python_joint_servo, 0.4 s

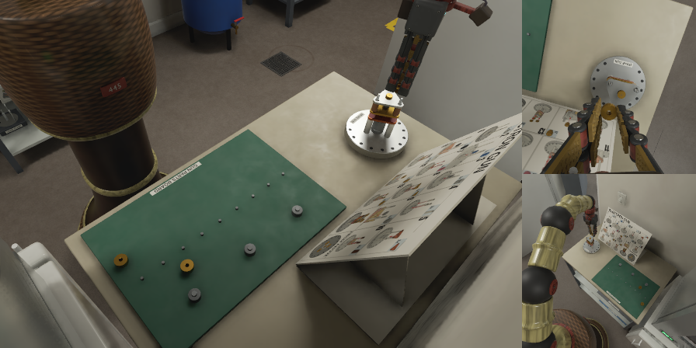R joints -32 49 21 54 0 57 -166, 675 411 192, -1 -1 -100, -31 95 -1, 22. Torso joints 411. Base. Camera 935 -236 666, -45 44 -78, 68 73 2
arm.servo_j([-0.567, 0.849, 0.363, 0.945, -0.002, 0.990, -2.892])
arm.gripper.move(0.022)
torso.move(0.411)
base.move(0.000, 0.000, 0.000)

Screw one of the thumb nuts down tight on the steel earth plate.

arm.servo_j([-0.581, 0.925, 0.341, 0.880, 0.002, 0.994, -2.937])
arm.gripper.move(0.000)
